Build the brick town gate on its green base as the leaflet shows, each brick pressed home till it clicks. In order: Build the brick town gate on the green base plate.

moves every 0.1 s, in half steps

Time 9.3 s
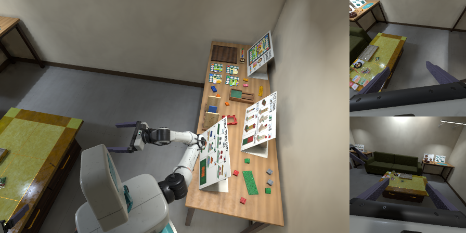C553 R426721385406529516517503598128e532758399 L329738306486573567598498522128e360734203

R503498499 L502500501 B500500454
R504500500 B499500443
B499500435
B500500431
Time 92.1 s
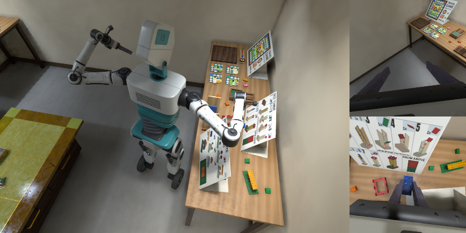C553 R616799456524597492468500405031e574732392 L410738586547573550574498433128e344734503

R511504421491534505500
R508504420491536505500
R508504420490536503500
R511506421489534502500
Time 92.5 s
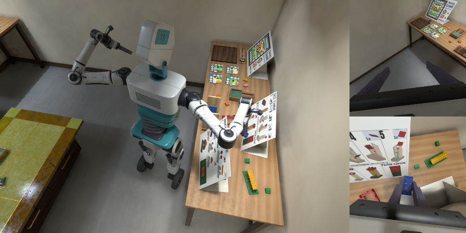C553 R619800438517596480444493418031e568730388 L410738586547573550574499433128e344734503

R511506418489534502500e483496492
R510506417488534500500e483498492
R510508417487534498500e488492496
R511510414487534498500e487494494
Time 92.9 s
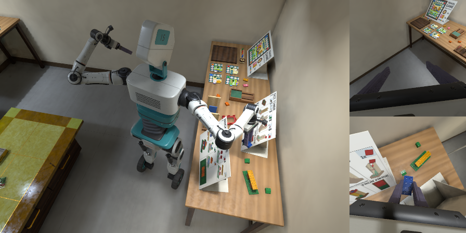C553 R621802420510594468424487436031e564729387 L410738586547573550574499433128e344734503

R513512413488534496500
R513516410489534493500
R514520407488534491500
R514526407487532489500e490504495
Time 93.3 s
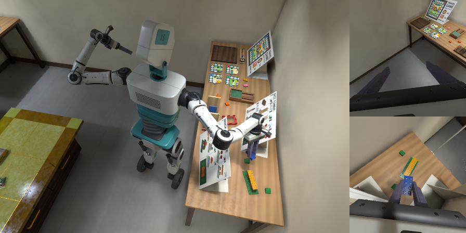C553 R624806400505591458410486459031e561727385 L410738586547573550574498433128e344734503

R515532405488532488500e492512495
R517546408489530486500
R514558415491528485500
R512570432491526485500
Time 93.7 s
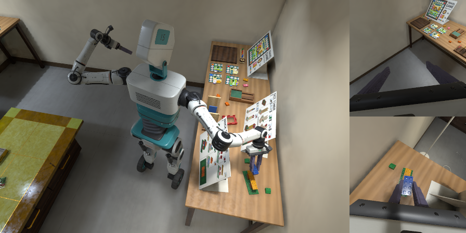C553 R627817380503587450402493483031e561730385 L410738586547573550574498433128e344734503

R509576450493522485500e515532505
R507570470495514489500e514532503
R503556486498506492500e511526507
R501530497
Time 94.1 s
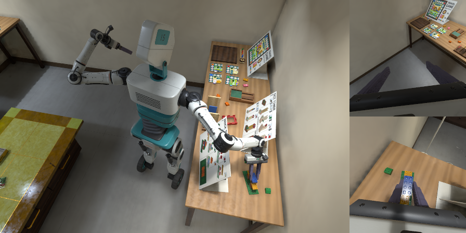C553 R628831374504585447400500492031e564736386 L411738586547573550574498433128e344734503

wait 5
R500500500
hold
hold
hold
hold
R501500502
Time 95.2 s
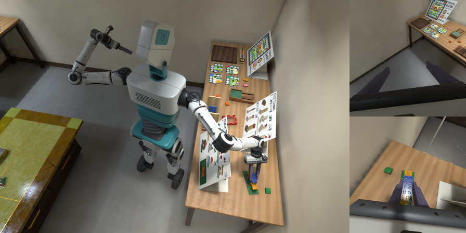C553 R628831374504585447400500492031e564737386 L410738586547573550574499433128e344734503

hold
hold
hold
R502504499500502500500
R503506498
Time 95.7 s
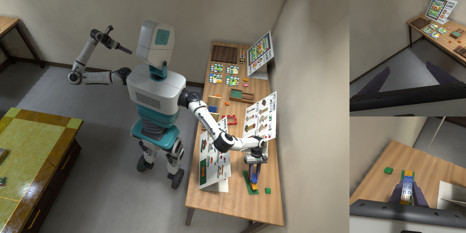C553 R628832374504585447400500492031e565737386 L410738586547573550574499433128e344734503

R502508499
R500510500
R500512500
R500518500
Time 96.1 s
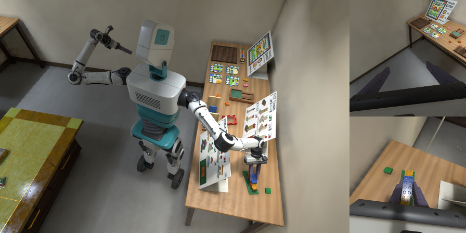C553 R628833374504584447400500493031e565737387 L410738586547573549574498433128e344734503

R500524500
R500528500
R500526500
hold
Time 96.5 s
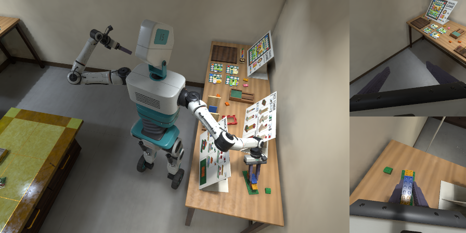C553 R628834374504584446400500493031e566738387 L410739586547573549574498433128e344734503

hold
R500512500
R500502500504500502515
R500500500
hold
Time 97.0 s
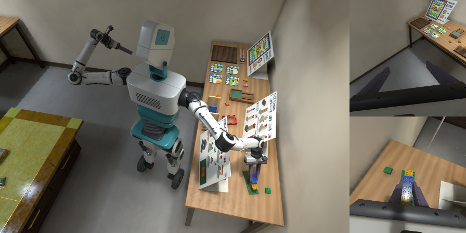C553 R629834374504584446400500493031e566737387 L411738586547573550574499433128e344734503

hold
R500500500
hold
hold
hold
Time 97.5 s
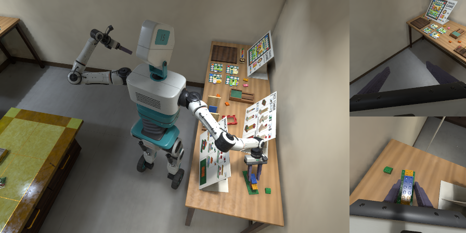C553 R629834374504585447400499493046e566737387 L410738586547573550574499433128e344734503

R501478502502500496504
R504454502503498493500e469486484
R508436502509492488500e449482477 Le501498497
R519432507514488480500e435480474
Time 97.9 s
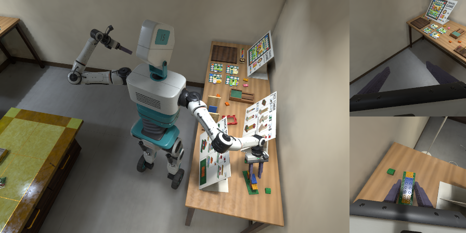C553 R630825374510586450401505490046e559734384 L411738586547573550574499433128e344733503

R538442512516486476500
R559458520515484475500
R579474529515484475500
R588486533516484476500
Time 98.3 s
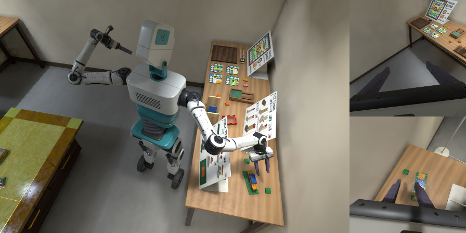C553 R641815379531588463405525481050e552734381 L410738586547573550574499433128e344733503

R590498532514486477500
R585504528511488479500e521532508
R569508526508490486500
R551508518505494492500
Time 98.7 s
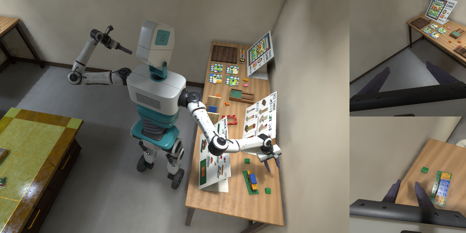C553 R659815385546585474412540475050e558740384 L411738586547573550574498433128e344734503

R527506509
hold
hold
R499500498
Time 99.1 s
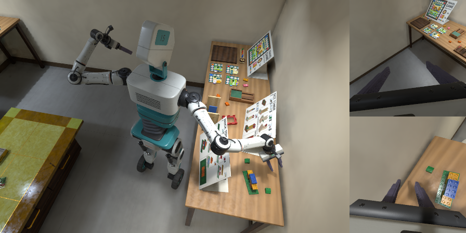C553 R663816386547585476413541475050e560740385 L410738586547573550574498433128e344734503

B501500499
B505500490
B511500474
R499500498 B518499457
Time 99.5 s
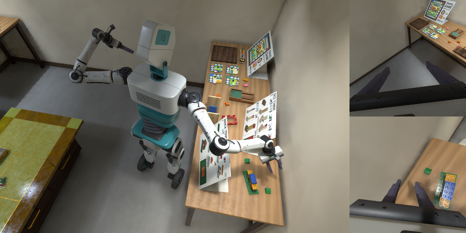C553 R660816381546585474412542478050e558740383 L415738590549573548571499430128e346734510

L505502504 B523499445
B526499438
R499500498 B526499437
R499500498 B523498443
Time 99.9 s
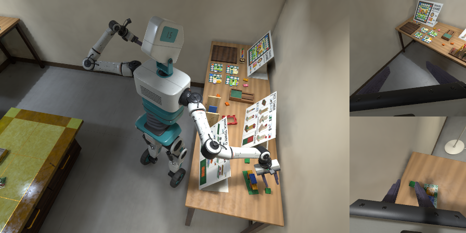C553 R646816357541585466409541494050e546740378 L444738607556573538558498418128e361734541

B519499455
B512499470
R501500501 L496498499 B505500487
R503500503 L494498498
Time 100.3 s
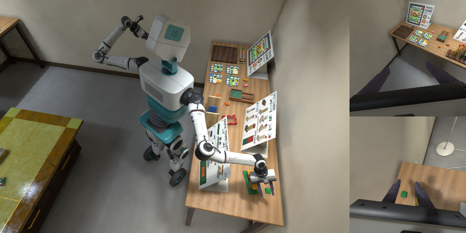C553 R638816345537585462409541503050e539740376 L461738614560574532549498413128e371734557

hold
hold
hold
R516514512499502504500
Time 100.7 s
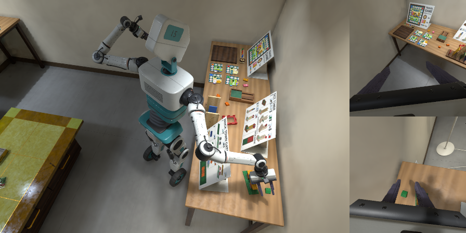C553 R638816346537585462409541503050e540740376 L459738614560573533549499413128e371734556

R532528525497502510500
R538534530491504519500
R533534526489508528500
R529534525488508532500
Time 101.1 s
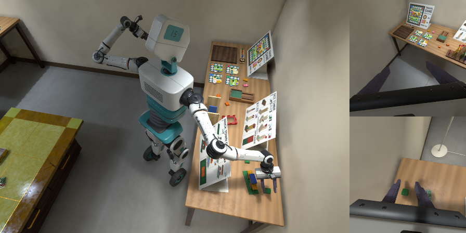C553 R645823351524587457404529504050e558740380 L460738614560573533549498413128e371734556

R527534523488508532500
R527536526488508532500
R527538526490508531500
R523538520493506520500
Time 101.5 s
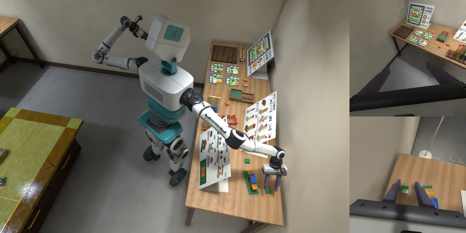C553 R651831357499586449401505509050e584739396 L460738614560573533549498413128e371734556

R518536513497502510500
R509524505499500504500
hold
hold
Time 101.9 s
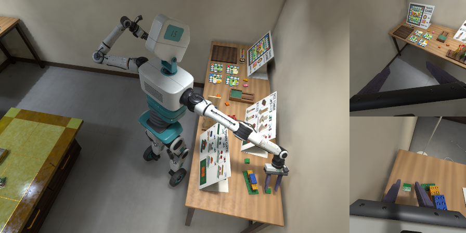C553 R653836358494585447401500510050e594740406 L460738614560573533549499413128e371734556

hold
R499516502
R499532502e508514518
R497536500e510522516
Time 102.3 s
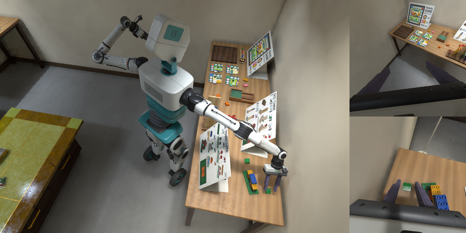C553 R653840359495585447401500510050e595742407 L459738614560573533549498413128e371734556

R497534500e511524518
R500528500e508522515
R500520500
R502510501
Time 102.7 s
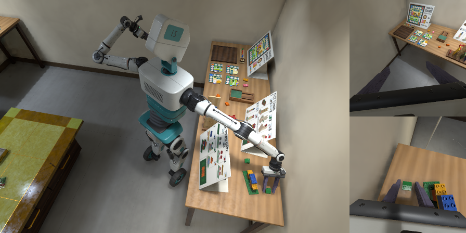C553 R653846359495585447401500510050e596746411 L460738614560573533549499413128e371734556

R500502500
hold
R500500500500502500460
R500500500500502500460
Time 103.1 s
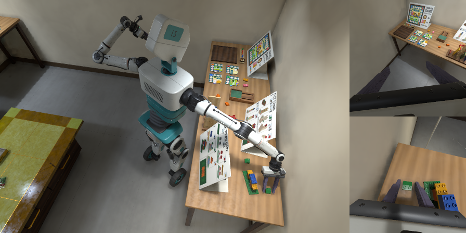C553 R653846359494585447401500511050e597747411 L460738614560573533549499413128e371734556

R500500500500500500460
hold
hold
R500500500500500500469
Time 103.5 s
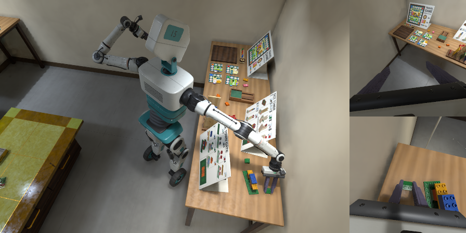C553 R653846359495585447401500511031e597747411 L460738614560573533549499413128e371734556

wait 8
R498500499
hold
hold
hold
R496472502500498500500
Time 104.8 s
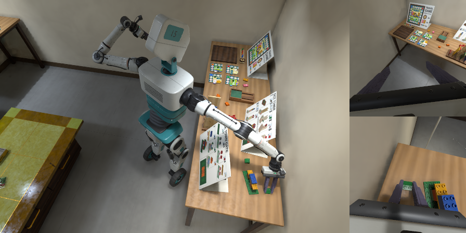C553 R653846358495585447401500510031e596747411 L460738614560573533549499413128e371734556

R486446501500496500500
R462442501502490501500
R442448503502486501500
R431452504500484500500
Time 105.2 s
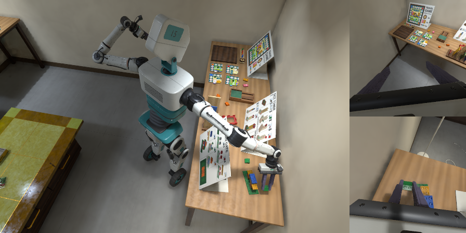C553 R643833359499585447400500502031e583737394 L460738614560573533549499413128e371734556

R420454505500482500500
R425472504499484502500
R448504502
R472520502500498503500
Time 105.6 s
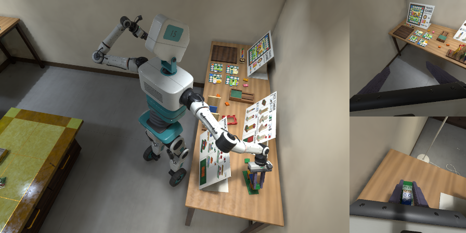C553 R630830360504585447400500493031e566732383 L459738614560573533549499413128e371734556

R489514501502498501500
hold
hold
hold
hold
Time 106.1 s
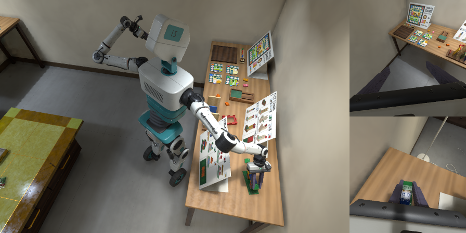C553 R629831360504585447400500492031e565731383 L460738614560573533549499413128e371734556

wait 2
R500500506
R502500510
R502502510
R500502506
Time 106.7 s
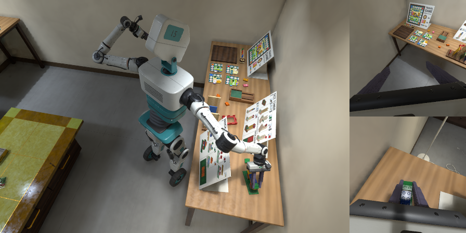C553 R629831361504585447400500492031e566732383 L460738614560573533549499413128e371734556

hold
hold
hold
R502506501
R500512503500502500500
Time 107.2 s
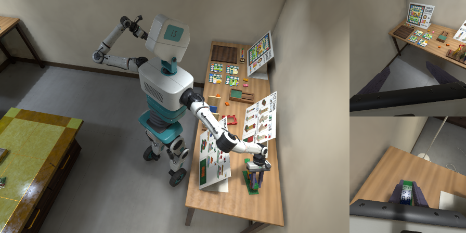C553 R629832362504585447400500492031e566732384 L459738614560573533549499413128e371734556

R499514502
R500514500
R500520500
R500524500
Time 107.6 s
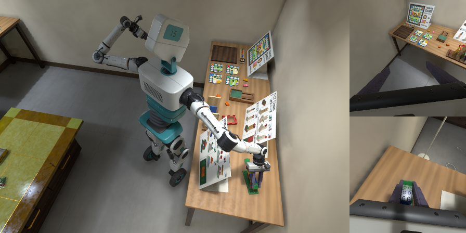C553 R629833362504584447400500493031e568732384 L459738614560573533549498413128e371734556

hold
R500522500
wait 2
R500510500
R500500500502500501515
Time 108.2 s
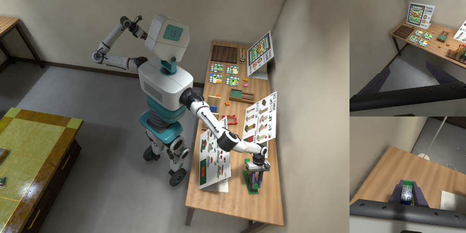C553 R629833362504584446400500493031e568732384 L459739614560573533549498413128e371734556

R500498500
hold
hold
hold
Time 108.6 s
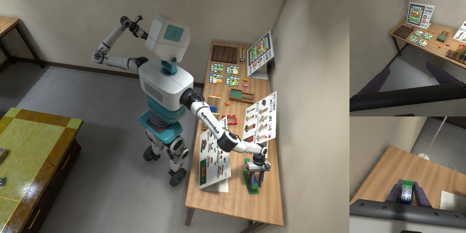C553 R629833362504584447400500493046e568732384 L459738614560573533549498413128e371734556

hold
hold
hold
R500474500503494503504
R500450506505486504500e462490483
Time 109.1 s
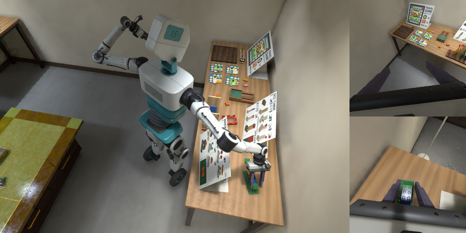C553 R630831362504585448400499491050e566731384 L460738614560573533549499413128e371734556

R500450518509476505500e458490482
R503464534510470506500e462490486
R503484545512466505500
R504498551510464503500
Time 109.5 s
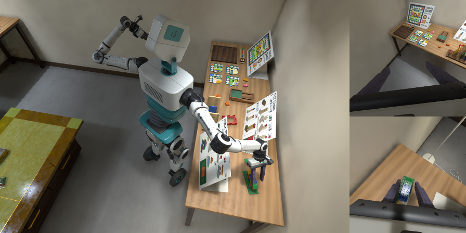C553 R630823369511589456405497470050e558729380 L460738614560573533549499413128e371734556

R504504551509466502500
R504506551509466502500
R502506549509464502500
R502504549506464502500
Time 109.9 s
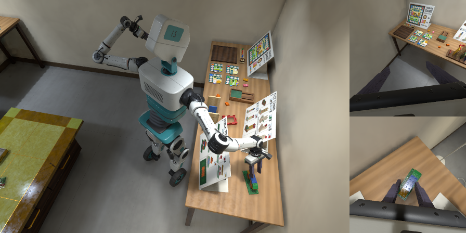C553 R631824380521592466416498445050e554727379 L460738614560573533549499413128e371734556

R504504548505464504500
R502506547503464505500e494500498
R501508548503464505500e498504499
R499508550503464508500
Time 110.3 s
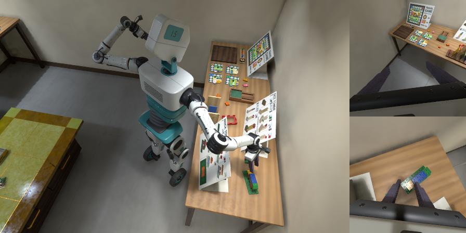C553 R631825390526593474435497424050e554727379 L460738614560573533549499413128e371734556

R499506550503464508500
R501506551505466507500
R500510552506466505500
R501512554506464502500
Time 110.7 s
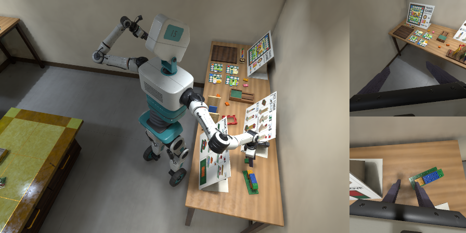C553 R631827402526595484458497409050e556726380 L459738614560573533549499413128e371734556

R500520555506464502500
R500530552504466501500e513512503
R501540535503474500500
R501544517501484498500
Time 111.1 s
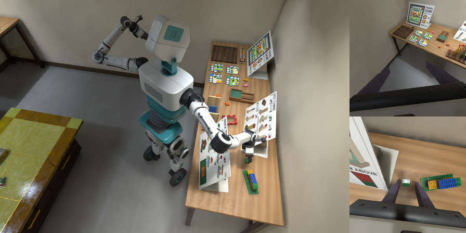C553 R631833412528596494481499402050e559728381 L460738614560573533549498413128e371734556

R500530503501492498500
hold
hold
hold
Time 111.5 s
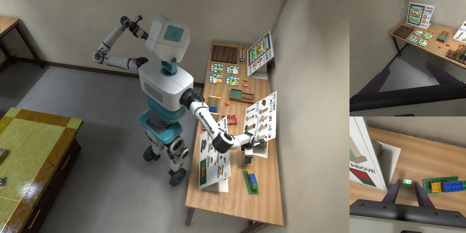C553 R631837413529596495485500401050e561729381 L460738614560573533549498413128e371734556

R500500500
hold
R500502500
R499516502
R499530502
R500536500500502500500
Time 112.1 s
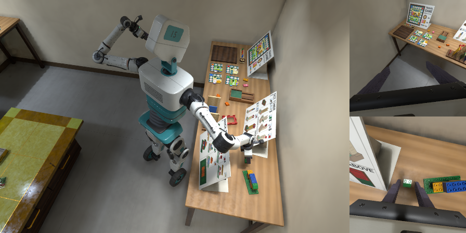C553 R631840413529596495485500401050e563730382 L460738614560573533549499413128e371734556

R500534500
R500528500
R500520500
R500510500
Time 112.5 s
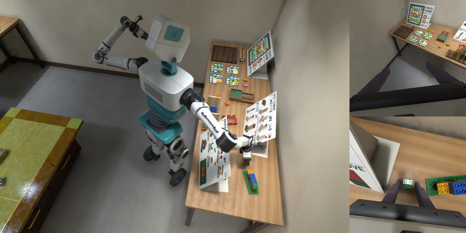C553 R631847413529596495484500401050e566731384 L460738614560573533549498413128e371734556

hold
hold
R500500500500500500460
R500500500500500500460
R500500500500500500460
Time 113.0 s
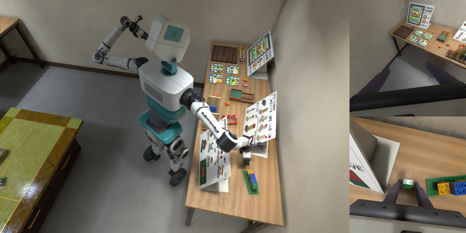C553 R631847413529596495484500401035e567731384 L460738614560573533549499413128e371734556

R500500500500500500465
hold
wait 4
R498480499502506501500
R498462496502514501500
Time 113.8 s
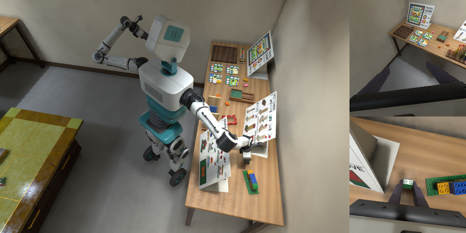C553 R631845413529596495482500402031e566731383 L460738614560573533549499413128e371734556

R498462490502524504500
R497472485502532504500e485502493
R497478482502536504500
R496482480502536504500
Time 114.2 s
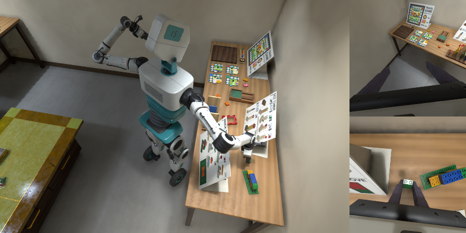C553 R630838410525596491461501408031e562730382 L460738614560573533549499413128e371734556

R497484479502534504500
R497486479500534503500
R497488479500536503500
R497488479499536502500
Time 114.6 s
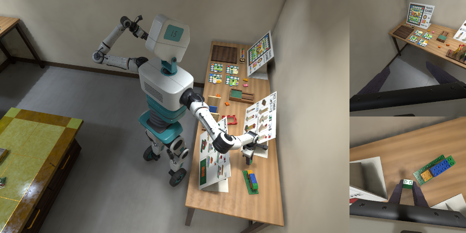C553 R629835405519597486437501422031e562730382 L460738614560573533549499413128e371734556

R497488479499534502500
R497488479499534502500e498506499
R495488478499536502500e498508499
R495490478497536500500
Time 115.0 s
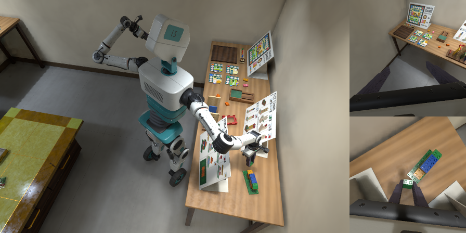C553 R629832400513597481419499442031e562731382 L460738614560573533549499413128e371734556

R497490479497534500500
R497490479497534500500
R495488475496536499500
R497488473496534499500
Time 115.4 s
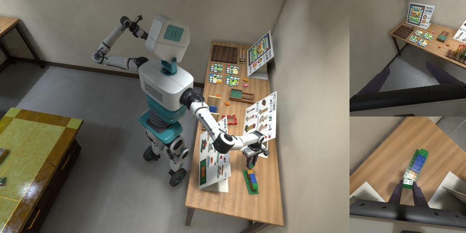C553 R628830395508597475406499466031e563731382 L460738614560573533549499413128e371734556

R496490470494534498500
R496494470494534498500e498506499
R495510475497526497500
R499524480498516499500
